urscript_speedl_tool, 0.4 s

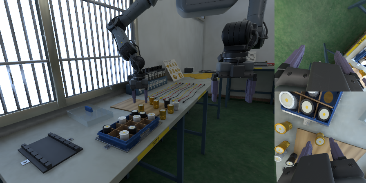R 3 248 806, 0 100 0, -99 0 10, 54. L 313 162 497, 0 100 0, -96 0 27, 94. Base. Camera 332, -1 24 97, 100 6 0

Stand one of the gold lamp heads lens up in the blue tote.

speedl(in_tool([-0.021, -0.010, -0.001, 0.00, 0.00, 0.00]), a=5) # right
rq_move(108) # right
speedl(in_tool([0.000, 0.000, 0.000, 0.00, 0.00, 0.00]), a=5) # left
rq_move(0) # left
set_base([0.000, 0.000, 0.000])
